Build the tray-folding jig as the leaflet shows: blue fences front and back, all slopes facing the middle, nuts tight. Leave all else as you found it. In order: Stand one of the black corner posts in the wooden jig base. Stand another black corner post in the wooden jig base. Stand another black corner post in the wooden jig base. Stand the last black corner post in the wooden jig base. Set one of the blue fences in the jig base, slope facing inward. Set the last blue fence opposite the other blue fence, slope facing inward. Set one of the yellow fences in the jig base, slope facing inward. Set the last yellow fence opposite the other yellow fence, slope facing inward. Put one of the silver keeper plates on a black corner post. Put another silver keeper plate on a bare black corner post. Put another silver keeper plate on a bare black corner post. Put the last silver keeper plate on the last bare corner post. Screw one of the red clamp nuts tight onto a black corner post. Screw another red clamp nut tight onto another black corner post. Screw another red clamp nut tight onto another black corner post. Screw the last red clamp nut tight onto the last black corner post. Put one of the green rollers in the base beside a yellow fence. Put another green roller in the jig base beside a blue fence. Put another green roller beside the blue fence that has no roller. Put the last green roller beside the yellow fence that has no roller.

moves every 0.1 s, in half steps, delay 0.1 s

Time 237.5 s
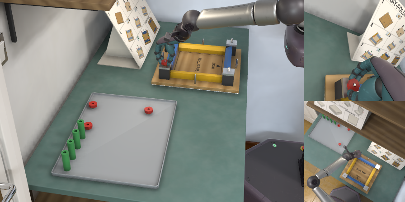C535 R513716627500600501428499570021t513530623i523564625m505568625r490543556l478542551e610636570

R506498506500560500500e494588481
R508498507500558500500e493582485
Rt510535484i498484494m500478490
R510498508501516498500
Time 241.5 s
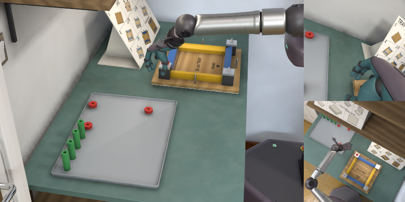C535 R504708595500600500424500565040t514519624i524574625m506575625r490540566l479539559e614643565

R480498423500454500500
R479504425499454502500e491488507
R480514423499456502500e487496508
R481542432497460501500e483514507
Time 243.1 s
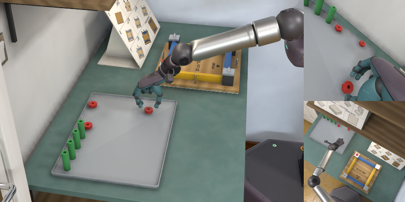C535 R497728571500600500402500521040t514519624i524574625m506575625r490540566l479539559e609648567

R501532503
R501524503
hold
hold
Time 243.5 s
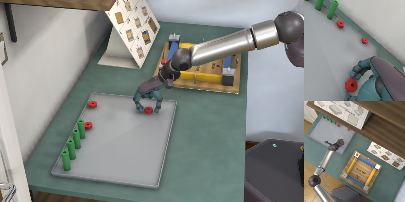C535 R497733571500600500402500521040t514519624i524574625m506575625r490540566l479539559e608651567

hold
R502498501
hold
Rt501511500i499490500m500489500
Rt501510499i499495499m500495499r500500499l500500499
Rt500503500i500496500m500496500r500500501l500500501
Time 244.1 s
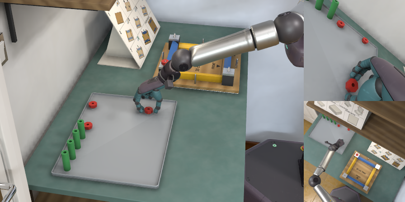C535 R497734571500600500402500521031t515524624i524570626m506570626r490540566l479539559e608651567

Rt500501500i500498500m500498500
Rt501516496i499489498m500489497r500500499l500500499
Rt503533488i498482495m499482493r500500497l501500497
Rt505539482i497480493m499481491
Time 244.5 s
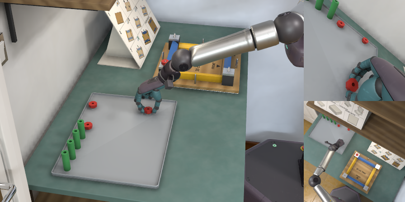C535 R497734571500600500402500521024t515527624i524566625m507566625r490540566l479539559e608651567

Rt504535484i497482493m499483492r500500497l501500497
R504482501t504533486i497481494m499483493r500500497
R503456503t502525491i499484495m500487495l500500497
R504420506t501517495i499489497m500491497r500500497
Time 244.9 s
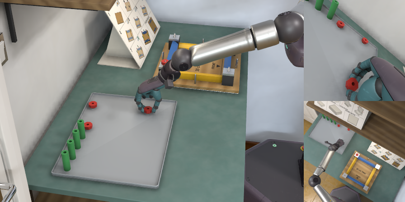C535 R497732571500600500402500521022t516529624i523567625m505565625r490540562l479539556e608651567

R504390512500498500500t500515496i499490498m501492498l500500498e514440503
R509376529500492500500t500513497i499492498m500493498r500501497l500501498
R516380552500482500500t500511497m500494498l500501498
R522404584500472500500t500511497i499494498m500495498r500501498
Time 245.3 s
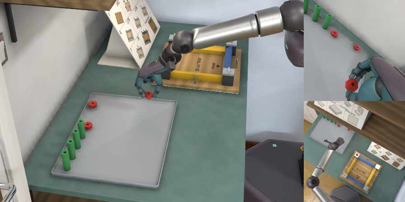C535 R498715574500600500402500518024t515527624i524566626m506565625r490540559l479540553e611641568

R527440611500464500500t500510497m500496498l500501499
R532472628500458500500t500511497r499501499l500501499e470368606
R535490637500454500500t500514496i499493498m500494498e461378630
R537496638502452501500t501517496i499491498m500492498r499501499l500501499
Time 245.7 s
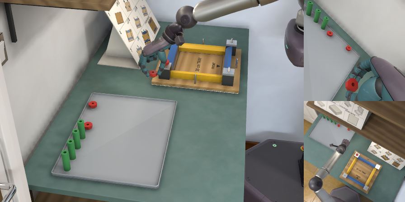C535 R501705589500600499400500501024t515526624i524566625m506565625r490541557l479541552e609618580

R537496638502452501500t502520494i499490497m499491497r500501499
R538496636502452501500t502519495
R537496638500452500500t502520494i498489497r500502499e468458629
R537496638500452500500t501516496i498491498m500493497e470478612
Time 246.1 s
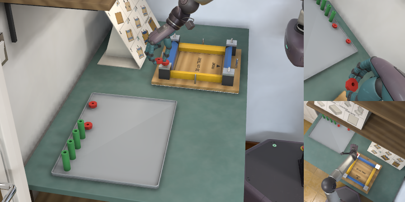C535 R508705615500600500404500471023t515527624i524566625m506565625r490542556l478542551e602602605

R536498640500452500500e470492600
R534498639500452500500t501515496i499492498e467502594
R536498640500452500500t501516496e466510592
R536498640500452500500t501514496m500494498e465518589
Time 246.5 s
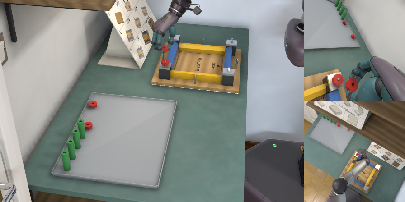C535 R513705638500600500416500446023t515527624i524566626m506565625r490543556l478542551e597599623

R536498640500452500500e465526589
R536500640500452500500t501513497i499493498m500495498e467534590
R536498640500454500500e468540593
R536500640500454500500e469546595
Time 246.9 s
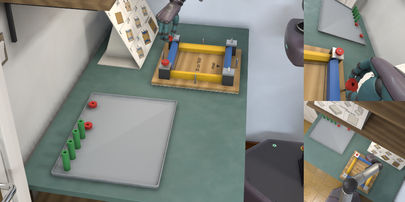C535 R518705659500600500432500427023t515527624i524566626m506565625r490543556l478542551e591602638

R537502638500454500500e471552596
R532512621500460500500e472556588
R527526594498468499500
R517528561500480500500
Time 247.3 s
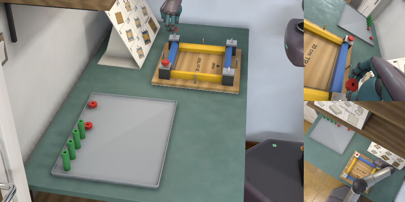C535 R524706684500600500456500410024t515527624i524566626m506565625r490543556l478542551e587610653

R510520531500490500500
hold
hold
hold
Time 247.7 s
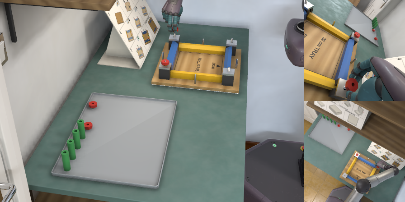C535 R526710690500600500462500408024t515527624i524566626m506565625r490543556l478542551e585615660

hold
hold
R501498498
hold
R501498498
Rt502514496
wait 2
R502504501500498500500
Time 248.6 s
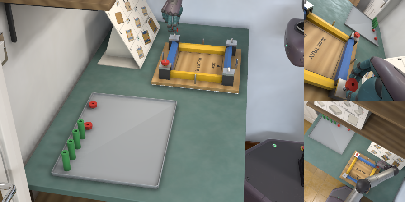C535 R525709689500600500462500408024t515527624i524566626m506565625r490543556l478542551e585615660

R502510501t501514496i498491497m500494498
R504516501t501515496
R503520499
R503526499t502516496m500493498
